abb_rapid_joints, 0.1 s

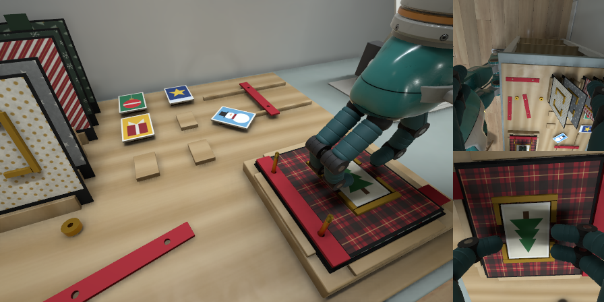R joints 49 72 -56 137 71 -86 -16, 291 -241 54, 0 -1 -100, 0 100 -1, 47, tips 0 -35 133, 12 30 131, -12 30 131. L joints 107 106 -68 126 -59 102 47, 289 343 354, 1 0 -100, 100 0 1, 126, tips 0 75 145, 12 -74 147, -12 -74 147. Torso joints 482. Base. Head -22 42. Camera 186 -31 244, 69 -28 -67, -37 -93 0
T_ROB_R: MoveAbsJ [49.5,72.4,-56.3,136.8,70.6,-86.3,-16.2], vmax, fine, tool0;
T_ROB_R: g_MoveTo 47.5;
T_ROB_R: Set_thumb [0.0,-35.0,132.5];
T_ROB_R: Set_index [11.5,29.5,130.7];
T_ROB_R: Set_middle [-11.5,29.7,130.8];
T_ROB_L: MoveAbsJ [106.9,106.0,-68.1,125.5,-58.5,102.2,47.5], vmax, fine, tool0;
T_ROB_L: g_MoveTo 126.1;
T_ROB_L: Set_thumb [0.0,75.1,145.4];
T_ROB_L: Set_index [11.5,-74.0,146.6];
T_ROB_L: Set_middle [-11.5,-74.0,146.5];
Set_torso [482.3];
Set_base [0.0,0.0,0.0];
Set_head [-22.0,42.1];

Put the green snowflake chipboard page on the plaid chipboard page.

T_ROB_R: MoveAbsJ [51.0,73.3,-55.0,137.7,73.4,-87.3,-16.0], vmax, fine, tool0;
T_ROB_R: g_MoveTo 56.2;
T_ROB_R: Set_thumb [0.0,-37.0,134.5];
T_ROB_R: Set_index [11.5,36.4,135.7];
T_ROB_R: Set_middle [-11.5,35.6,136.0];
Set_base [-0.2,0.1,0.0];
Set_head [-21.9,42.0];
